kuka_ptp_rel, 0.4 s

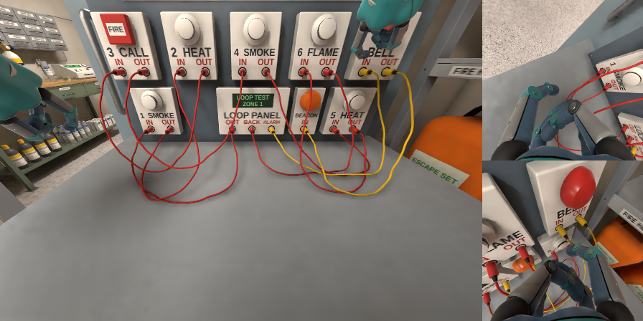R joints 115 54 -111 106 64 -79 -113, 575 -279 269, 63 -45 -63, -78 -36 -52, 0, tips 0 24 79, 17 0 123, 0 -6 96, -17 0 123. L joints 111 73 -126 137 44 -67 -57, 436 326 148, 59 23 -78, 72 29 63, 0, tips 0 -24 79, 17 0 124, 0 5 96, -17 0 124. Torso joints 471. Base. Head 0 32. Camera 166 0 246, 85 0 -53, 0 -100 0

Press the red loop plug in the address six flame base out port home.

R: PTP_REL {A1 -2.51, A2 -3.51, A3 4.68, A4 -4.15, A5 3.78, A6 5.57, A7 5.24}
L: SET_thumb({thumb_x 0.0, thumb_y -0.6, thumb_z 1.2})
